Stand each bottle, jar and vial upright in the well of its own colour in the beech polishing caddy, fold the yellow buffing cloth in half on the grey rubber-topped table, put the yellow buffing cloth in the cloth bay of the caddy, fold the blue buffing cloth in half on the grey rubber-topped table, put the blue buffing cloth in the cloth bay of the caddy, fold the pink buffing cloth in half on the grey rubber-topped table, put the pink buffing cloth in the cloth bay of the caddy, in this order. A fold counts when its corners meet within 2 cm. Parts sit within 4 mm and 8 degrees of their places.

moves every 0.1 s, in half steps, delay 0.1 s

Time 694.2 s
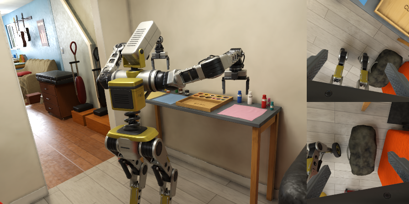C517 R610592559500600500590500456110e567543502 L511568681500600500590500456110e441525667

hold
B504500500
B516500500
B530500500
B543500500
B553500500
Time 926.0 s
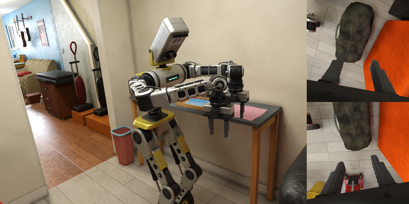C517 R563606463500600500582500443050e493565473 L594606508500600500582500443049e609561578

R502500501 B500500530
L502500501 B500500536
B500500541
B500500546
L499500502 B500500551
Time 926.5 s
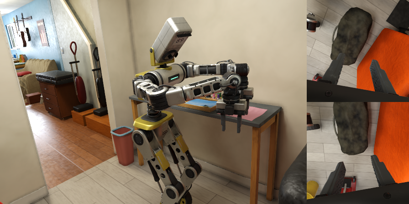C517 R579606472500600500588500453050e508565473 L605606520500600500589500454049e610561591

B500500556
R501500502 B500500561
B500500565
B500500569
B500500572
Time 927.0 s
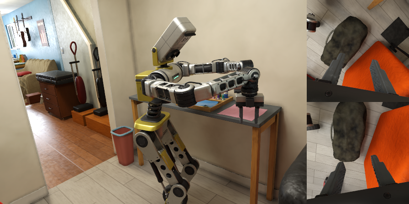C517 R605606491500600500597500474050e536565476 L619606544500600500597500475049e608561615

B500500575
B500500577
L501500502 B500500579
B500500581
L500500500 B500500582
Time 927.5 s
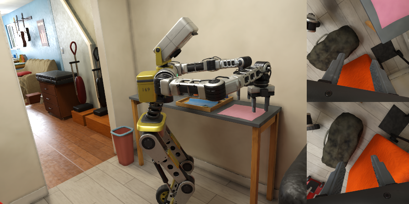C517 R631606525500600500600500503050e569565490 L629606579500600500600500504049e598561644

B500500583
B500500583
B500500583
B500500583
B500500582
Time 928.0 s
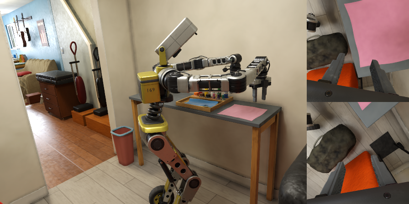C517 R647606568500600500594500535050e599565516 L628606619500600500594500535049e578562671

B500500580
B500500577
B500500575
B500500573
B500500569
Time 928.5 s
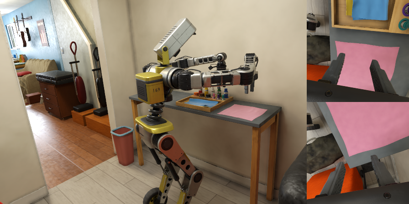C517 R649606612500600500579500562050e619565548 L615606655500600500579500562049e552562689

B500500565
B500500562
B500500558
B500500553
L501500498 B500500547
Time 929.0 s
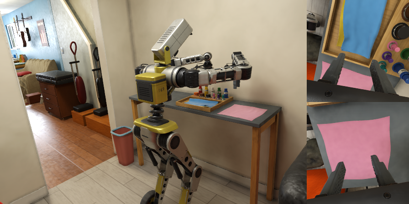C517 R640606647500600500561500579050e627565577 L597606680500600500561500579049e527562697

B500500542
R501500498 B500500537
B500500532
B500500526
R502500499 B500500519
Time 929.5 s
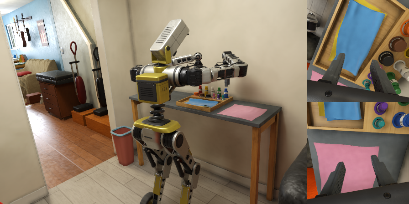C517 R630606667500600500548500588050e628565596 L582606693500600500547500588049e511562699

B500500513
L502500499 B500500507
B504500502
B515500500
B527500500
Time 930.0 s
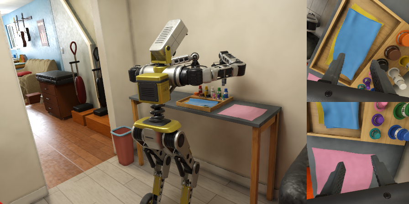C517 R627606673500600500544500590050e629565602 L578606696500600500544500590049e507561700

B532500500
B525500500
B510500498
B502500490
B502500477
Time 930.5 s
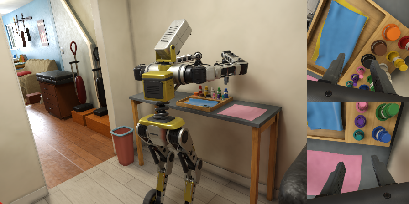C517 R635607683500600500544500590050e636565612 L586607707500600500544500590049e514561710

R502502499 B506500463
R504502499 L504502501 B509500450
B512499440
R501500498 B513499433
L502500499 B514499430
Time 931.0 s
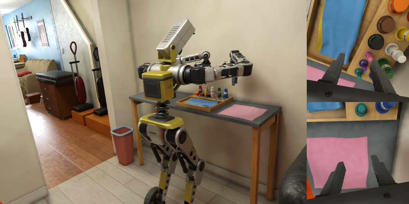C517 R647606666500600500558500582050e637565595 L603606697500600500557500582049e533561711

R501500498 B514499429
B513499431
B512499436
B510500445
R499500502 B508500456
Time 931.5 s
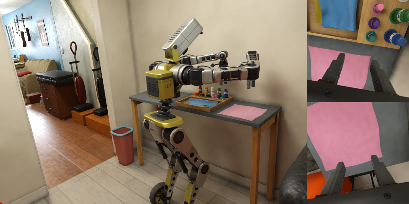C517 R664606633500600500577500564050e635565568 L629606675500600500577500564049e565561707

B506500468
R499500502 L499500502 B503500482
R499500502 L499500504
R497498503
hold
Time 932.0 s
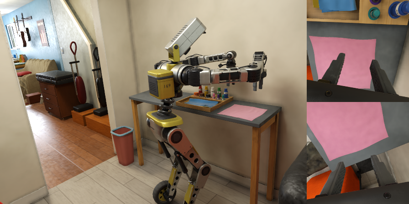C517 R667606620500600500583500555050e632565558 L637606665500600500583500556049e577561704

hold
hold
hold
R504504501500498500500 L501504498500498500500
R510510503500494500500 L500510494500494500500
R517518505500488500500 L501518490500488500500
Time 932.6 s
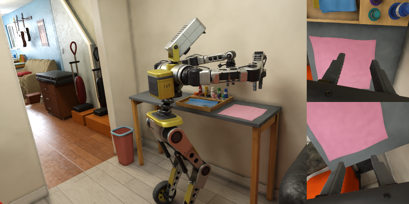C517 R667607620500600500582500557050e632565558 L637607665500600500582500557049e577562704

R524522505500484500500 L500524487500484500500
R526526505500482500500 L500526485500482500500
R526526505500482500500 L500524485500484500500
R519520506500486500500 L501518490500488500500
R513512504500492500500 L500512494500492500500
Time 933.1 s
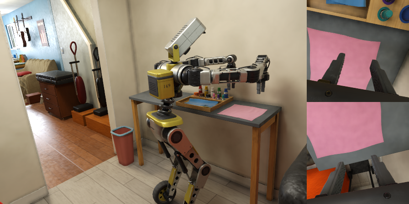C517 R674613622500600500573500568050e633567563 L637613662500600500573500568049e578565703

L499506496
hold
hold
hold
R505508504 L505508506
R510520509 L509520511
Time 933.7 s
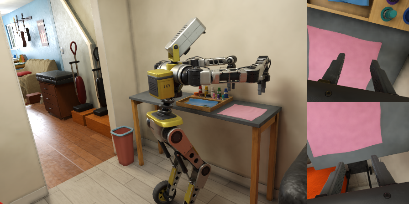C517 R675614622500600500571500570050e633567564 L637614661500600500572500570049e578565702

R516538517 L516536517498500501500
R523552521498500501500 L522550523
R529564527 L529566529
R535572531 L532574534499500502500
R531578528498500501500 L528578531
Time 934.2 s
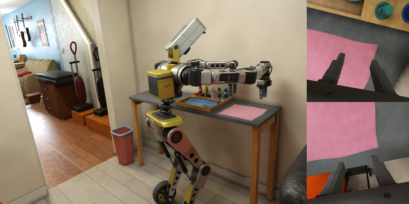C517 R680625627499600499571502570050e633572574 L642626666499600499572501570049e579571700

R524578524 L522576525498500499500
R514568515 L513566514
R507554504 L507552506
R504536501 L502534499
R502522501 L500522500
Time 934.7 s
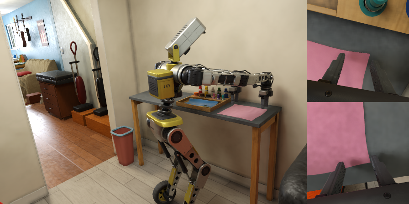C517 R686645632498600498571503570050e629579592 L647645672498600498572503570049e580580694

R500514500 L500514500
R500510500 L500510500
R500506500 L500506500
hold
hold
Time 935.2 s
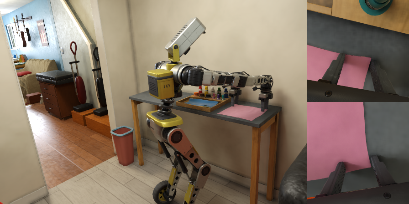C517 R686648632498600498571503570050e628581594 L647648672498600498572503570049e580582693

R498502499500500500495 L498502499500500500496
R497502497500500500490 L497502497500500500491
R497502495 L495502494
R497502495500502500493 L497502497500500500493
R495502494 L495502494
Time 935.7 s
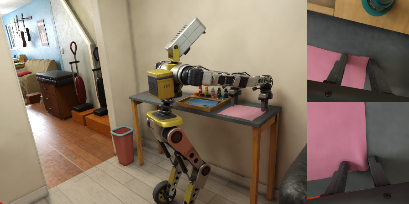C517 R685648631498600498571503570033e628581591 L646648671498600498572503570033e579582694

R497502497500500500496 L495504496499500502496
R495502494 L495502496
R497502495500500500495 L495502496500500500495
R495502494 L495502494
R497502495500500500495 L497504495502500501495
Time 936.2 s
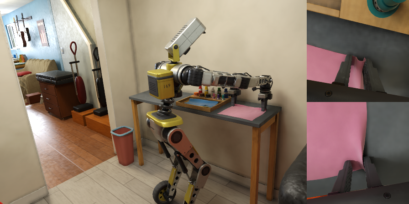C517 R684648630498600498572503570024e629582587 L645648670498600498572503570023e579582695

R495502494 L495504494
R497504497502500501493 L495504494500500500493
R497502495 L495504494
R495502494499500502495 L497504497499500502496
R495504494e502494492 L493504494
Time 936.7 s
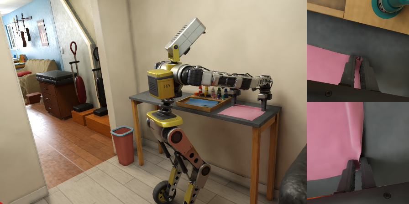C517 R683648629498600499572502570005e630582584 L644648669498600498571502570009e579582696

R497504497500500500495 L493504494500502500495
R495504494 L493504494500502500495
R495504494 L495504494
hold
hold
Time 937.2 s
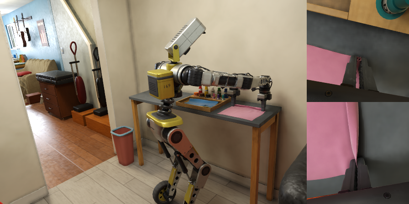C517 R682648629499600499572502570002e631582581 L643648668499600499572502569007e578582696

hold
R497496495 L495496496
R495486494500500500500 L493488494
R495478494 L495478494501500498500
R493472494502500499500 L493472494
R490470491503500497500 L490470491503500497500
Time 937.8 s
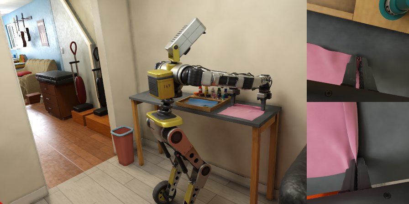C517 R681646627499600499572502570002e631581578 L642646667499600499572502569007e578581698

R487470486504500495500 L487470486506498495500
R482470482506500495500 L482470482506500495500
R479468479508500494500 L478470481506500495500
R476470476508500494500 L475470478508500494500
R472472473509500492500 L472472473509500492500
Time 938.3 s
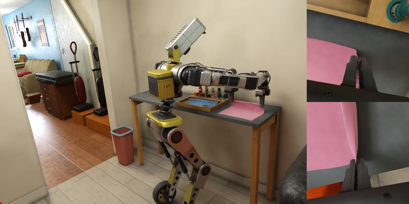C517 R677637623504600503572495569002e632578564 L638637663503600503572495570007e577576702

R469478470509500490500 L469476470509500490500
R468484468509500490500 L466482467509500490500
R466488465511500491500 L465488465509500490500
R465494465511500491500 L465494465511500491500
R465502465511498491500 L465502465511500491500
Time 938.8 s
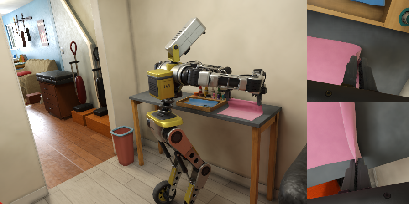C517 R668631615513598512571482568002e628577544 L629631655513598512571482569007e577573704

R466508467511498491500 L466508467509500490500
R467514470509500490500 L469514470509500490500
R471518471509500490500 L471518471509500492500
R474522474509500492500 L474522474508500494500
R477526479506500493500 L478526477506500493500
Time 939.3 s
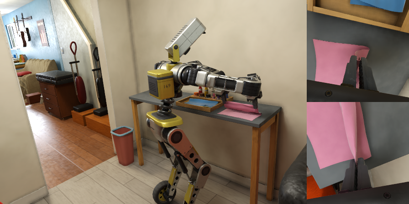C517 R659634606523595522568469566002e619577528 L620634646522595521568469566007e579573700

R482528482506500495500 L482528484506500495500
R486528485505500497500 L485526487506500495500
R491526489503500497500 L489524488
R492524491503500497500e492496491 L490524491502500499500
R493520494 L495522494
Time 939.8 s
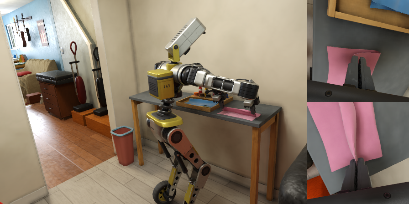C517 R654641601527593526566462565002e613578521 L615641641527593526567462564003e580576695

R497516497501500498500 L497518497501500498500
R499512498 L498510499
hold
hold
hold
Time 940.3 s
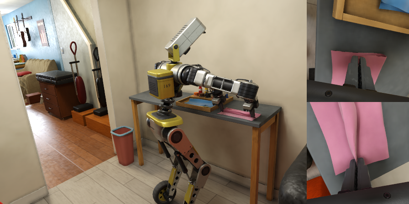C517 R653645600528592527566461564002e613577520 L615645640528592527566461564003e580578693

R500498500500500500514 L500498500500500500513
R500496500500500500528 L500496500500500500527
R500494500 L501494498
R500492500500500500510 L499494498500500500510
R499492498 L497494497
R497492497 L497492497
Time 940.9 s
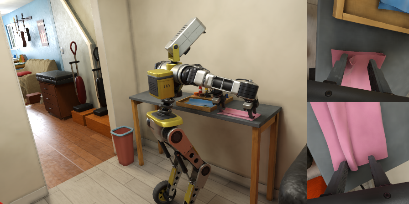C517 R653644600528592527566461564040e612577520 L614644640528592527566461564040e580578693

R495486496498500501500 L495486496499500502500
R492478493496500505500 L493476494496500505500
R490462491491500508500 L492462491491500510500
R492450493488500513500 L493450490488500513500
R499454504485500516500 L502454499485500514500
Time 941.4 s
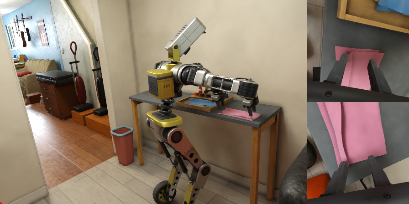C517 R652638598525594524567466566040e612575519 L613638639524594524568466566040e580575694

R509466513483500516500 L514466508483500516500
R514474523483500516500 L521474513483500516500
R515478525484500518500 L525478516485500516500
R516480523485500516500 L525480516485500516500
R514482523485500514500 L523482513485500516500
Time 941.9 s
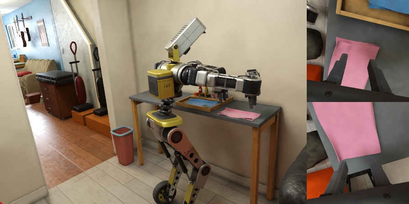C517 R654628602509599509571487569040e621574531 L616628640510599509571487569040e579573700

R511486518488500511500 L516486509488500511500
R507490510491500508500 L510490507492500506500
R503494505 L505496504497500503500
L502500501
hold
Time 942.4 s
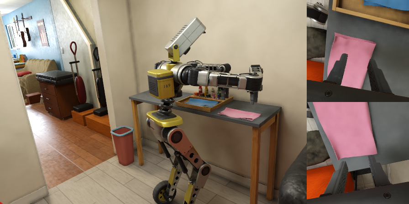C517 R656625606500600500572500570040e627573541 L621625643500600500572500570040e578573701

hold
R495508494500500500494 L495508496500500500495
R492518485500500500480 L488518492500500500481
R488530476 L477530485
R484540468500500500488 L471538479500500500488
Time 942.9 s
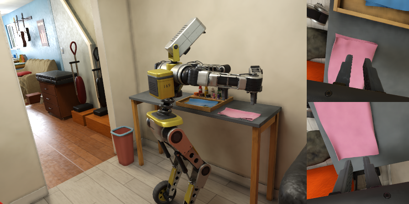C517 R655627605500600500572500570020e626574539 L619627642500600500572500570021e578574701

R479546465 L467544478
R479546467500500500493 L467546478500500500493
R479546471 L471548479
R483546474 L476546481
R487538482e490502485 L484536485
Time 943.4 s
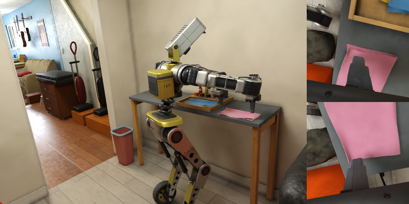C517 R650639596500600500572500570000e621577531 L611639636500600500572500570000e577581700

R490526491 L488526490
R495516494 L493518494
R495512494 L497512497
R495510496 L497510497
R497510497 L497510497
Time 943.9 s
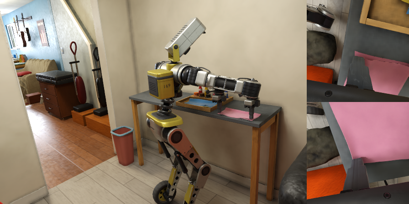C517 R648646593500600500572500570000e619578528 L608646633500600500572500569000e577585698

R499510498 L499510498
R501510498 L500510500
R500506500 L500506500
hold
hold
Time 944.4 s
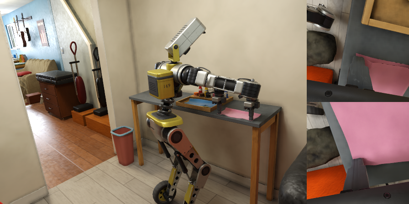C517 R647648593500600500572500570000e619579528 L607648633500600500572500569000e577586698

R500492500 L500492500
R499478502500500500510 L500478500500500500510
R506458508500500500508 L508460507500500500508
R515448519500500500512 L519448514499500502519
R527460537499500502500 L534460527
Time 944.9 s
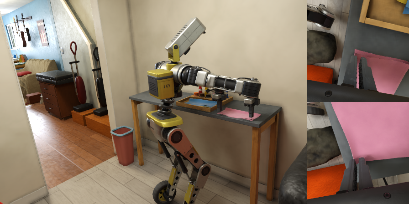C517 R648641594500600500572500570012e619577528 L609641634500600500572500569012e577583699

R535476550497500503516 L548476537498500501515
R539484553 L555484541497500503500
R537486551498500501506 L551486538497500503506
R528490539 L538490528
R517494526 L524494519
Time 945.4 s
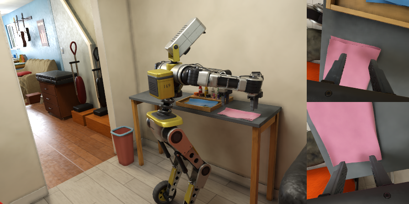C517 R658635607498600498572503570044e627577542 L621635643497600498572504569043e577578701

R509498511500500500500 L512496510
hold
R500500500
hold
R500502500 L500502500
R503508503 L503508503
R508518509 L507518506498500501500
